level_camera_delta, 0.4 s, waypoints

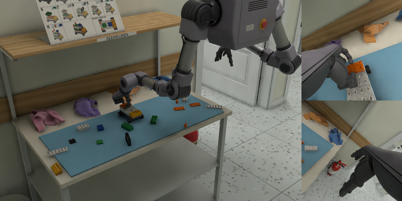R 436 698 1920, 0 100 0, -60 0 80, 96, tips 15 -12 123, 26 105 124, 5 106 125, -16 106 122, -40 102 103. L -159 870 1691, 15 98 11, 72 -3 -69, 15, tips 15 -25 109, 23 -65 110, 5 -45 62, -12 -43 55, -28 -40 50. Base. Camera 935, -1 44 90, 100 1 0

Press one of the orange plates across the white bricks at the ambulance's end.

R500500500 L500504499500500500485t501495498i500506498m500500500r500500500l500500500
